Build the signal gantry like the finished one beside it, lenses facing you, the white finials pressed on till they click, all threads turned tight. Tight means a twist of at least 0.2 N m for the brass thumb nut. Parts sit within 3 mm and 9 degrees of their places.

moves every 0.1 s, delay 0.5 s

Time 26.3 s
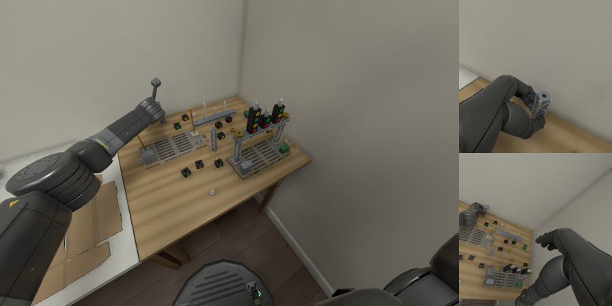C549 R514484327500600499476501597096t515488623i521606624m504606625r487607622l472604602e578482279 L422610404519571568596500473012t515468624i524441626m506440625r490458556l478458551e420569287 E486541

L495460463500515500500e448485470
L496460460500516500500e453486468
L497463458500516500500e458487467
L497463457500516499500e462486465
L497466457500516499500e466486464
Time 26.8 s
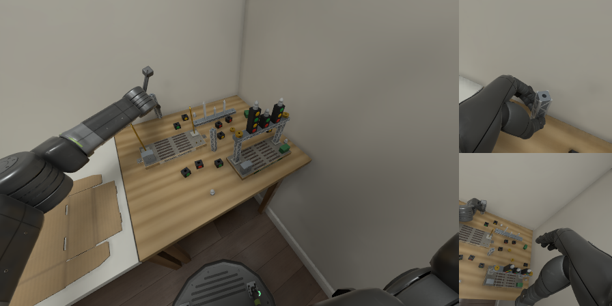C549 R514484327500600499476501597096t515488623i521606624m504606625r487607622l472604602e578482279 L421596398524571566594501465012t515468624i524441626m506440625r490457556l478458551e410565284 E486541

L497467456500516500500
L497470454499516500500
L497473455499516500500
L498478459500515500500
L499487470500512500500
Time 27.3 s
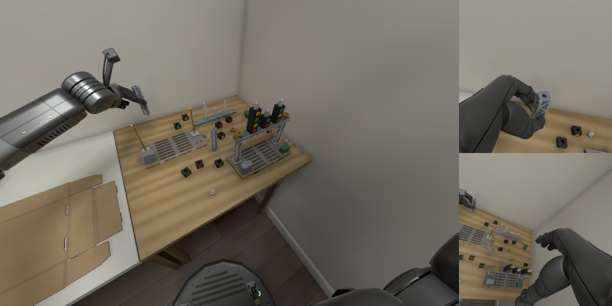C549 R514484327500600499476501597096t515488623i521606624m504606625r487607622l472604602e578482279 L420578378541571558581501441012t515468624i524441626m506440625r490457556l478458551e387558268 E486541

L499496483500509500500
L500505494
L500511498500503500500
L502508499
hold
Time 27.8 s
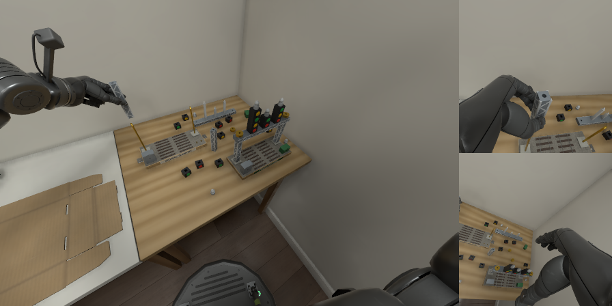C549 R514484327501600499476501597096t515488623i521606624m504606625r487607622l472604602e578482280 L419565356554571545563501422012t515468624i524441626m506440625r490457556l478458551e374552249 E486541

hold
hold
L501499499
hold
hold
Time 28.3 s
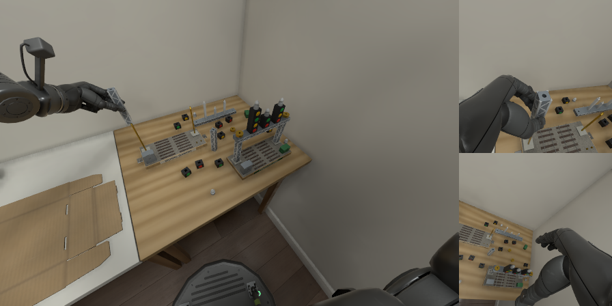C549 R514484327501600499476501597096t515488623i521606624m504606625r487607622l472604602e578482280 L419568354557571541558501418012t515468624i524441626m506440625r490457556l478458551e372554244 E486541

L501499499
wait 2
L502500500500499500500
L502501501
L503503500
L502504500
L501505499
L501504499
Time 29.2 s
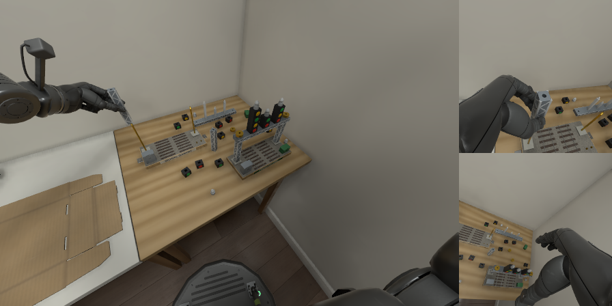C549 R514484327501600499476501597096t515488623i521606624m504606625r487607622l472604602e578482280 L419568353557571541558501418012t515468624i524441626m506440625r490457556l478458551e372554244 E486541

L501504499
hold
L501500499499500500500
hold
Lt504478492m499510495
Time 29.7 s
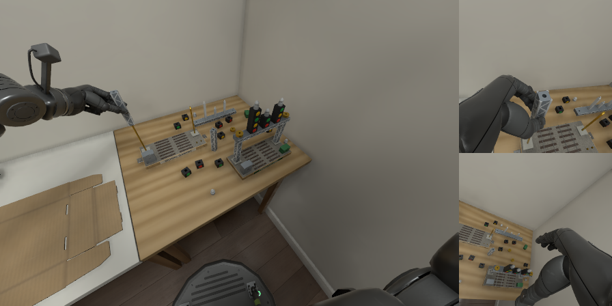C549 R514484327501600499476501597096t515488623i521606624m504606625r487607622l472604602e578482280 L420571354557571541558501419012t515468624i524441626m506440625r490457556l478458551e372555245 E486541

hold
hold
hold
L501498499
Le500496500
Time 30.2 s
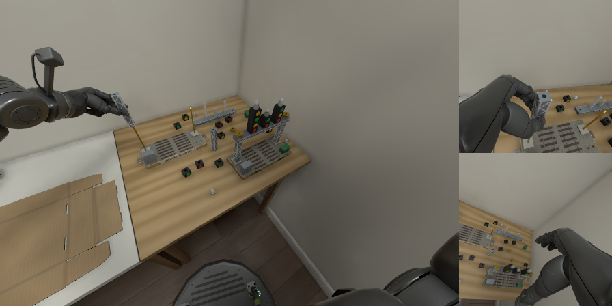C549 R514484327501600499476501597096t515488623i521606624m504606625r487607622l472604602e578482280 L420572354557571541558500419012t515468624i524441626m506440625r490457556l478458551e372555245 E486541

hold
hold
hold
L501514499
L501529499
L501537499
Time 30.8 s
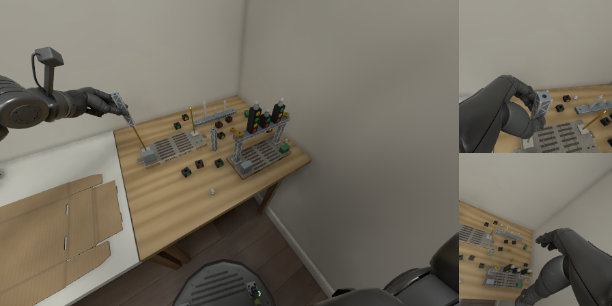C549 R514484327501600499476501597096t515488623i521606624m504606625r487607622l472604602e578482279 L420572354557571541558500419012t515468624i524441626m506440625r490457556l478458551e372555245 E486541

L501532499
L501528499
L501521499
L501516499
L501512499
